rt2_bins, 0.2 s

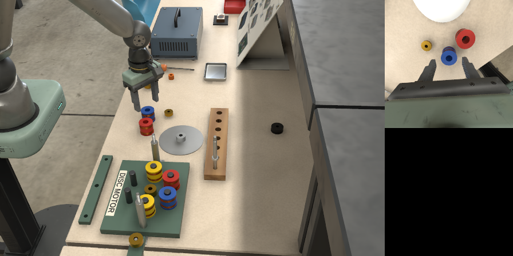R 461 44 67, 0 0 -100, -65 -76 0, 60. Camera 726 -932 782, -10 76 -64, 99 10 -4

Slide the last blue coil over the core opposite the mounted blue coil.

0 128 128 127 128 128 128 116
